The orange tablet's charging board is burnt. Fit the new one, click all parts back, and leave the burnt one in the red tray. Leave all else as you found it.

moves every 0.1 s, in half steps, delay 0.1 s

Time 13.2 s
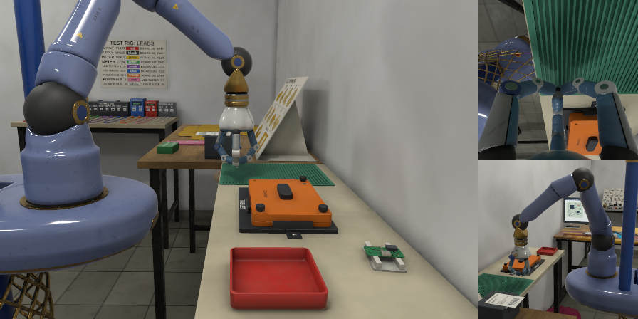C513 R498557466500600500587500450011t500487632i511506631m488506632e434446458

hold
R500500500
hold
hold
hold
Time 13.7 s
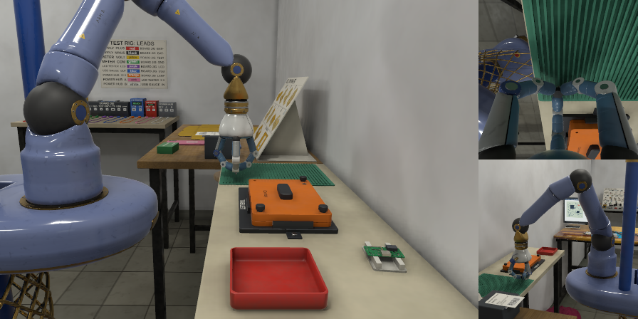C513 R499559465500600500587500450011t500487632i511506631m488506632e434447459

R498508499499500502500
R496514501499500504500
R496518501499500504500
R498514499i493495495
R498508499
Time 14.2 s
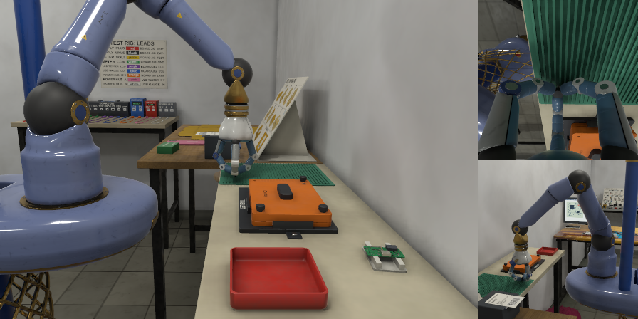C513 R498561466498600499587501450011t500487632i511506631m488506632e435448460

Re498504508
R500502500
hold
hold
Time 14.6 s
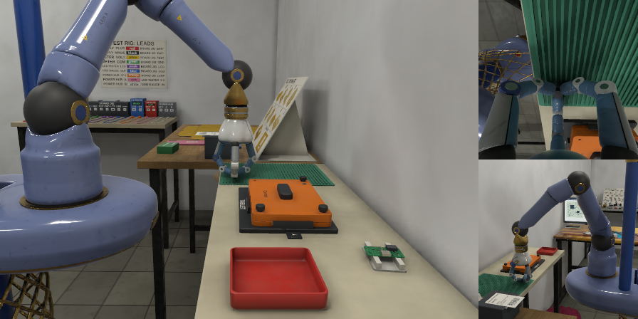C513 R498562466498600499587501451011t500487632i511506631m488506631e435449461

Rt500505496i494496496m507496495
Rt500502499i498499499m503498499
Rt500499500i501500500m499500500
Rt500499500i501501500m499500500
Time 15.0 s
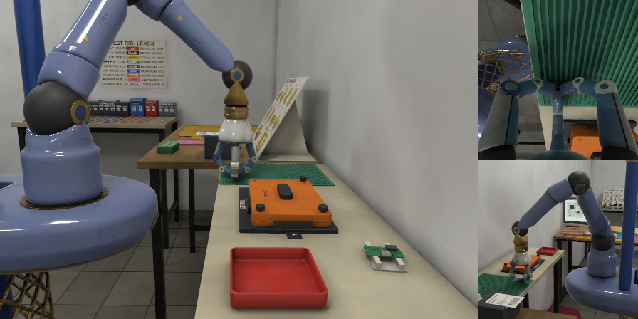C513 R498562466498600499587501451012t500486632i512506631m488506632e435449461

Rt500498500i501501500m498501500
Rt500498500i502501500m498501500
Rt500497500i502501500m498501500
Rt500498500
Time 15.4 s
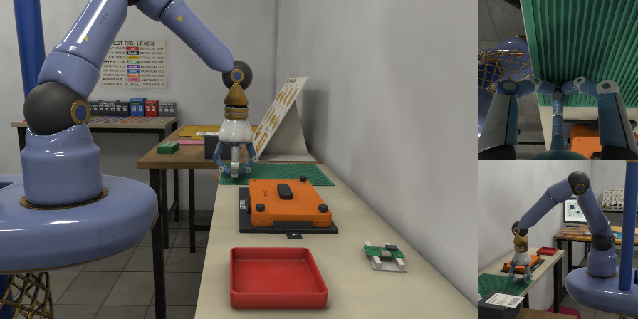C513 R498562466498600499587501450016t500484632i514507631m486507632e436449461

Ri501501500m499501500
R500498500i501501501
Ri501501501m499501501
R500498500t500499501i501501501
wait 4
R500482500
